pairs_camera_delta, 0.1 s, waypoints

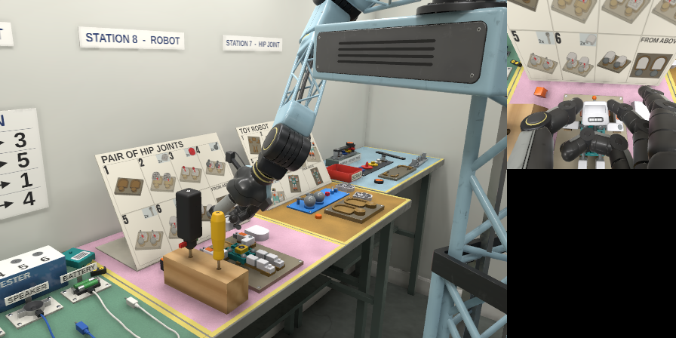R -73 122 1060, -52 61 60, 64 -18 74, 40, tips 0 -26 175, 30 90 178, 0 37 180, -30 -25 119. Camera 510, 1 -96 -27

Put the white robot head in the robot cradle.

position x=-3 y=+11 z=+5 rotation rx=+0.0 ry=+0.0 rz=-0.1 grip=-15 thumb thumb_x=+0 thumb_y=+12 thumb_z=-4 index index_x=+0 index_y=+0 index_z=+0 middle middle_x=+0 middle_y=-18 middle_z=-4 ring ring_x=+0 ring_y=+0 ring_z=+0
